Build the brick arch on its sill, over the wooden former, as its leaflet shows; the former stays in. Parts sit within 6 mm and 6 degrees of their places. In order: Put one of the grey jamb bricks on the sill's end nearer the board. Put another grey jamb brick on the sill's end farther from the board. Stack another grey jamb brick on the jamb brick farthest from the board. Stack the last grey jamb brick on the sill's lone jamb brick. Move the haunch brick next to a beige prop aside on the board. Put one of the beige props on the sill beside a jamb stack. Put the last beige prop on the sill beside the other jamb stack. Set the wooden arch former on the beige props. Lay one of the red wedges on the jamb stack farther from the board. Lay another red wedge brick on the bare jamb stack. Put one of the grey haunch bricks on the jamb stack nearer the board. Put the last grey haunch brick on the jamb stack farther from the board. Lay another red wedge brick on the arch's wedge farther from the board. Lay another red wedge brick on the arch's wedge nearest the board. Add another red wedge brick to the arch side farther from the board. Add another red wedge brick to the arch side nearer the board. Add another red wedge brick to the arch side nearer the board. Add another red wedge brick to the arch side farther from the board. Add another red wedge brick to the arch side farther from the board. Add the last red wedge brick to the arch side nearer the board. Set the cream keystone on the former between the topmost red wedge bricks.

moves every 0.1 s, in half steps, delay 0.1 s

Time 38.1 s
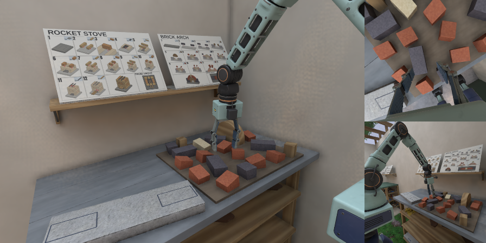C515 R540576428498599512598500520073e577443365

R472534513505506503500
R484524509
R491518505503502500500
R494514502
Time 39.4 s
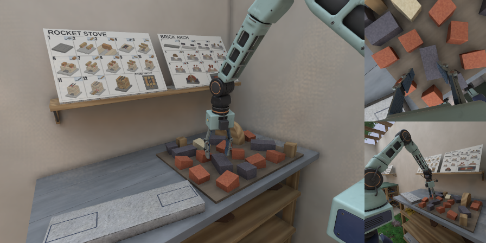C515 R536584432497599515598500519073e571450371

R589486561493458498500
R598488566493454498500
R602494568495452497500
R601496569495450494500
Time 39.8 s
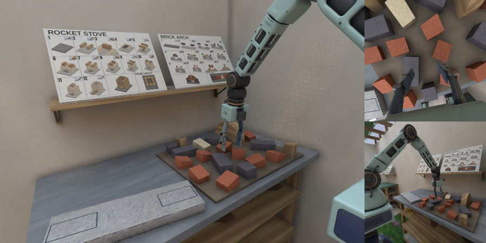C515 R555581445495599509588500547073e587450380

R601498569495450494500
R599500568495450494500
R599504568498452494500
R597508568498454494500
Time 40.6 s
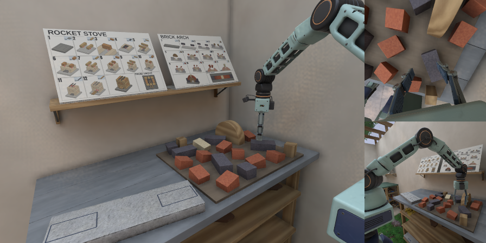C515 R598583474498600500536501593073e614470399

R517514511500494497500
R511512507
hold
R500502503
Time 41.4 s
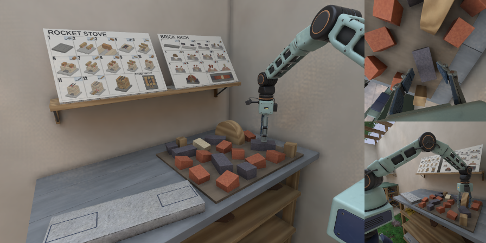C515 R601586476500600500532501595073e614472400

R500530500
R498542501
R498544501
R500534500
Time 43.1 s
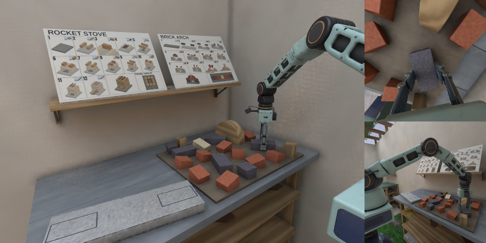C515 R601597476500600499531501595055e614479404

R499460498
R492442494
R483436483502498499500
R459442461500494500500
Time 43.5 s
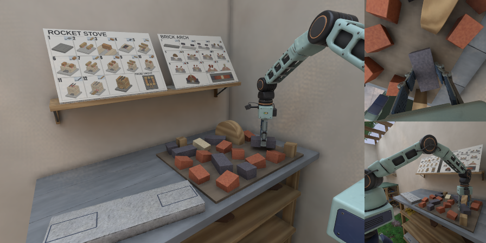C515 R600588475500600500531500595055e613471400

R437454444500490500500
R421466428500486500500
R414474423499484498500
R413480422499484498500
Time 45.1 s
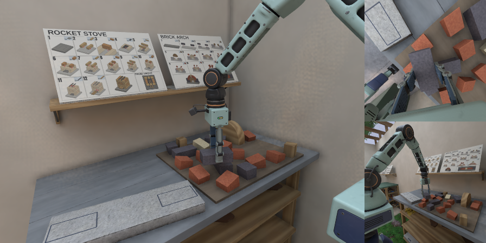C515 R528577412501600501484500599055e581447374

R409506423500482500500
R411510423500484500500
R414512426500486503500
R429514437500488503500
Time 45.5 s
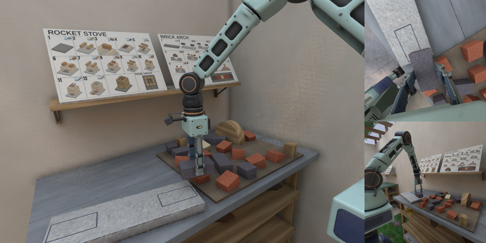C515 R508579395501600500472500596055e569450370

R446514454498490501500
R464514470498494501500
R479512481
R488510489
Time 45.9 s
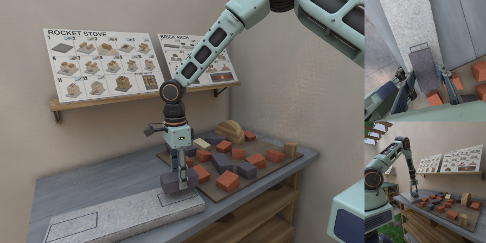C515 R495583385501600500465500594055e560455368

R493506495
hold
R500498500
hold
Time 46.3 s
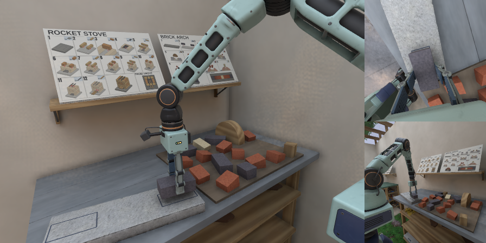C515 R493585383500600500465500593055e558456368

hold
R503510500502496499500
R504522502
R503522503
R501514502
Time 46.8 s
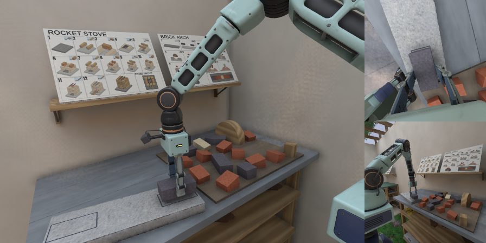C515 R494588383501600500463500593055e557458368

R500510500
R500506500
hold
R502506499501500502516
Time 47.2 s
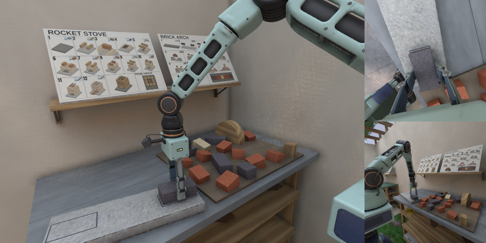C515 R494591384501600500463500593055e556459369

hold
hold
R500500500
hold
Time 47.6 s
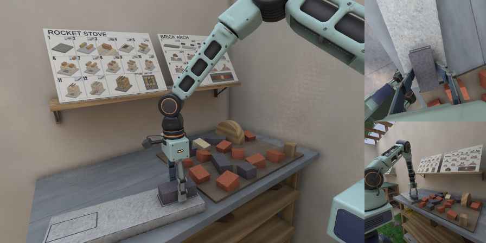C515 R494592384500600500463500593072e556459369

hold
hold
R510482505e515490506
R521464509
R529450512
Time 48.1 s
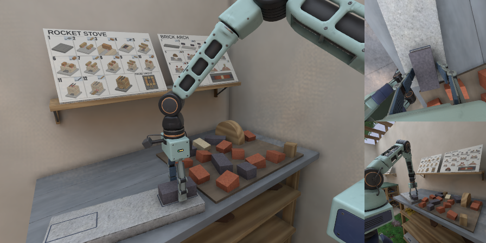C515 R495590384500600501463499593071e557458369

R531446515499502498500
R535452536500516500500
R541466557498532501540
R539478571498548504540
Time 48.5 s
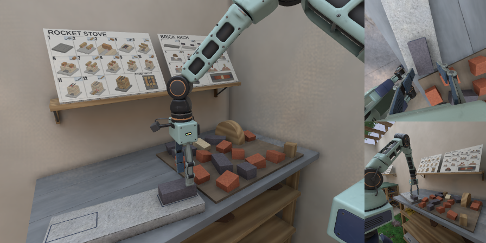C515 R502579389500600501468499595071e566451368

R536486580498558507540
R533492579498560507540
R533496579500560506538
R531500576502560506500
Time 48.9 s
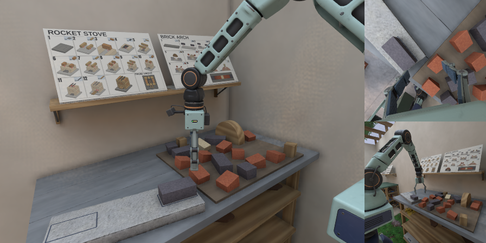C515 R511575407495600500514500599115e573449372

R529500575502560506500
R529502575502562506500
R528506573504560505500
R528508573505558503500
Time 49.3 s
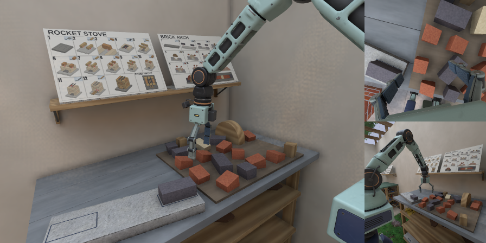C515 R517575422492600504553500585132e574450374

R528508576507558505500
R526512575507556505500
R524516566505550503500
R520520551504538502500
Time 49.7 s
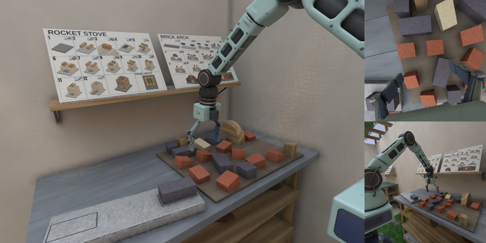C515 R523578438493599511584500554132e572454377

R514520535503522500500
R507512518503510500500
hold
R500498500
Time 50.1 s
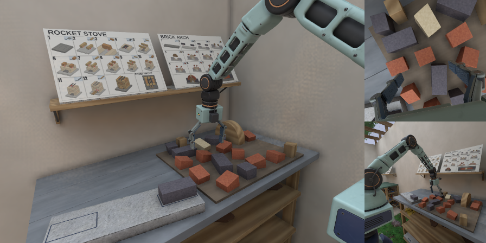C515 R526582447495599514593500536132e570458380

hold
B501500501
B510499506
B525497515
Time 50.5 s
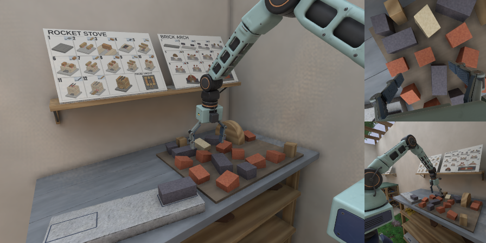C515 R526581447495599515593500536132e570457379

B538496524
B543496527
B538497524
B525498515
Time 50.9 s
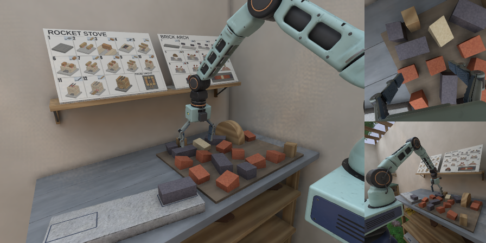C515 R513581454494599514591500542132e561457390

hold
hold
hold
hold
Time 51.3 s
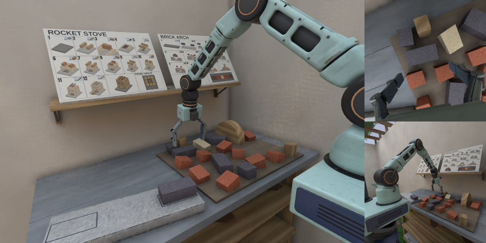C515 R507581457494599514590499544132e556458394

hold
hold
R492506512
R484516524
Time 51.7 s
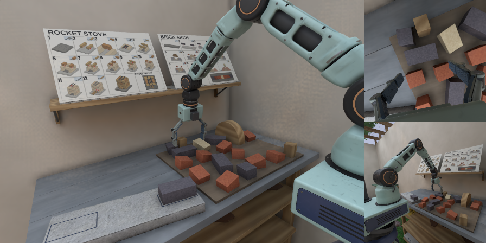C515 R507581457494599514590500544132e556457394

R477528538
R474538543
R480550532
R489556517
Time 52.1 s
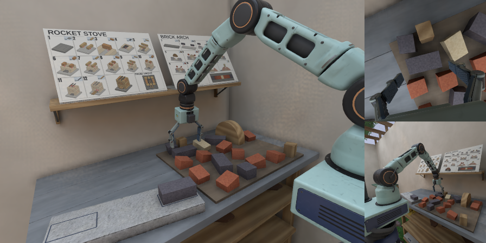C515 R502587465494599514590499544132e553466400

R495546507
R497534503
R498522501
R502516499
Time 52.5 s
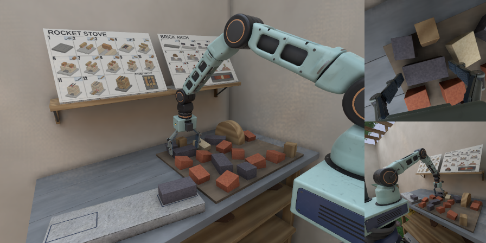C515 R501597467494599514590500544132e550474403

R500508500
hold
R500500500
R500500500500502500473
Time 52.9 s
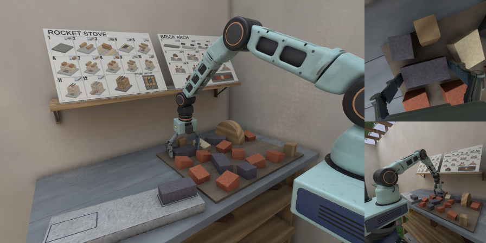C515 R501599467494599514590500544132e549475404

hold
hold
hold
hold
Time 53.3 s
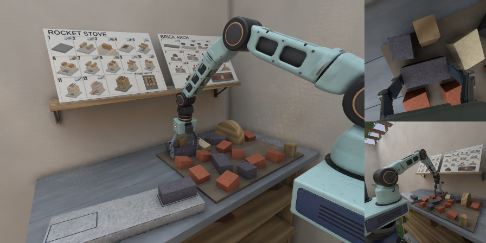C515 R501599467494599514590499543115e549475404

hold
hold
hold
R500480500
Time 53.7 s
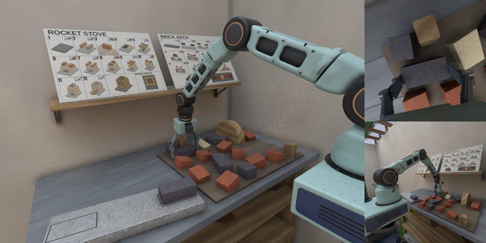C515 R501599467494599514590499543114e549475404

R499458498
R494434492
R486426478
R465430456501502502500
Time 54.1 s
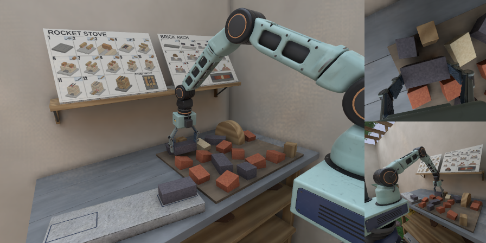C515 R500590466494599514590500543114e551470401

R447438435501504502500
R437454417
R433464405502502499500
R433476399
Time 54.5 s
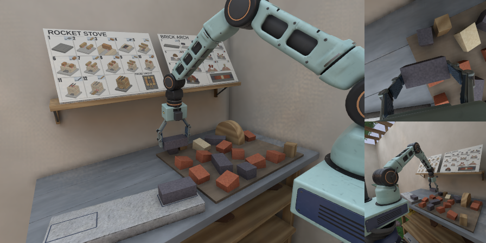C515 R488578450493599515591500541114e548461391

R433480397500502500500
R433486397498502501500
R435490395498502501500
R435492395
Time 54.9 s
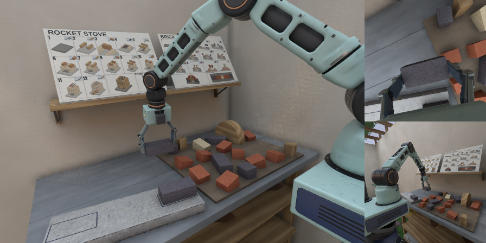C515 R473575428494599516592500540114e540458377

R435494395498502501500
R434498394
R435500395
R435500392498500501500
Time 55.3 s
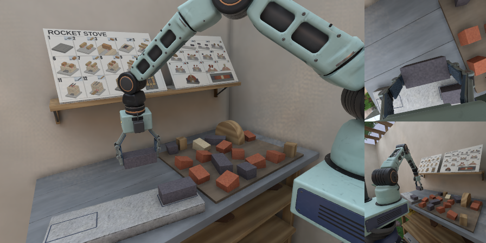C515 R458575405494599515592500538114e533459366

R435502392
R436504394
R435508395498502501500
R438512398
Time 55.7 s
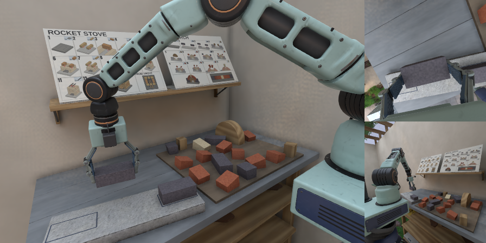C515 R442576379494599515593500537114e523467352

R440514401
R449516415
R459518433
R472516458498500501500
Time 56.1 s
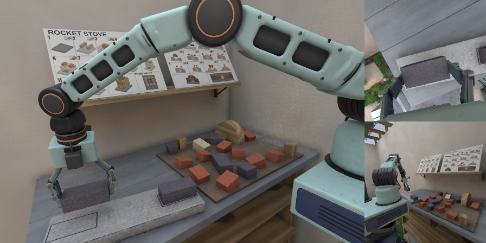C515 R431580361494599515593500537114e518476345

R484512475
R491510486
R496506493
hold
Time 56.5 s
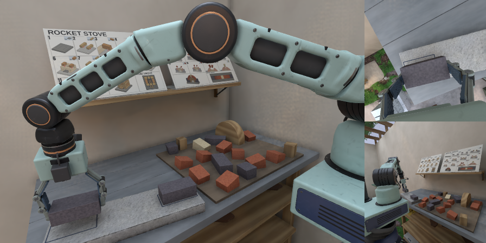C515 R428584356494599514593500537114e515483342

R500498500
hold
hold
R486508499
R472520498502502499500
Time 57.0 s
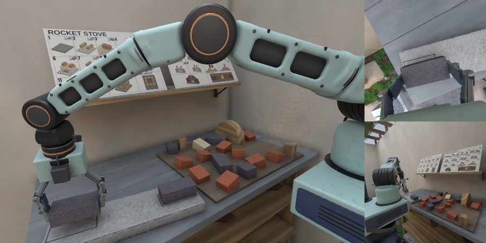C515 R428584356494599514593501537114e515483342

R475532498
R485532497
R494524500
R497516500
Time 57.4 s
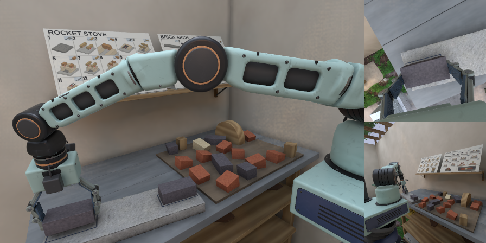C515 R423591356495599515593499536114e511496341

R500510500
R500504500
R500502500
R500504500500500500516
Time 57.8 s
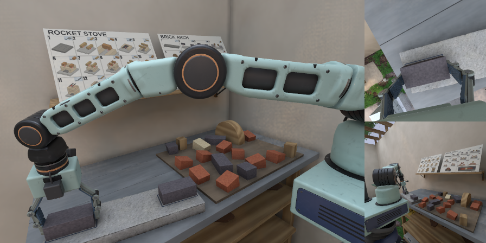C515 R423594356495599515593499536114e510498341

hold
hold
hold
hold
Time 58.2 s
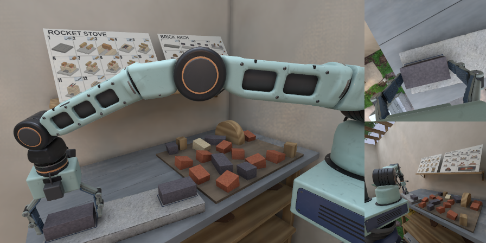C515 R423594356495599515593499536130e510499341

hold
R500480497
R503460495
R506444495
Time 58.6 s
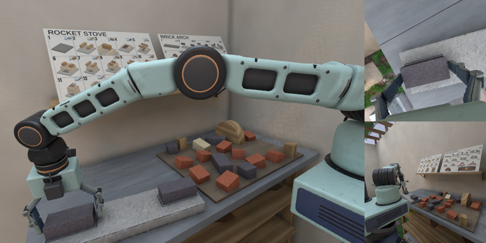C515 R423593356495599515593499536130e510497341

R511442501
R528448521500498500500
R547456544501494502460
R564466566503490500460
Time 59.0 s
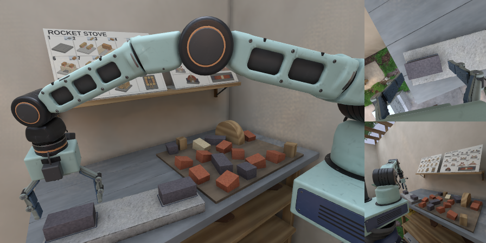C515 R426581357494599515593500537130e514485341

R575474583503486500460
R579484590503484500460
R582488591503484500462
R581492589504484502500
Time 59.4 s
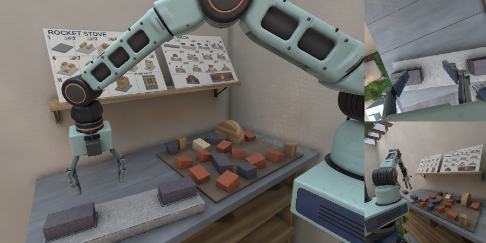C515 R444575376490598516588501548090e528461351

R582494591506484500500
R579496590504484499500
R578498589503484500500
R580498592504484502500
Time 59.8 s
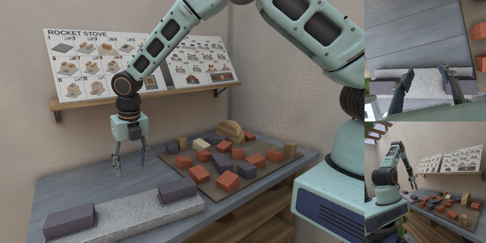C515 R459573393487598518582500557073e536453358

R582498593504482502500
R579500593504482502500
R579502593504482502500
R579502590503482500500
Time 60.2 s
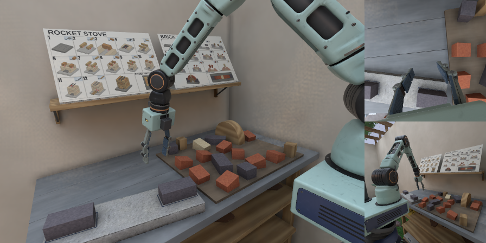C515 R477573413482597518573500568073e548447369

R579502593503482500500
R577502592504482502500
R580504595504482502500
R579504593504482502500
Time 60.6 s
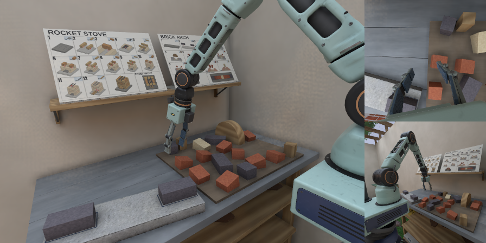C515 R494574433479596518563500578073e561445382

R579504593504482502500e574514566
R579504593503482503500
R577506592501484502500
R576508593501484502500
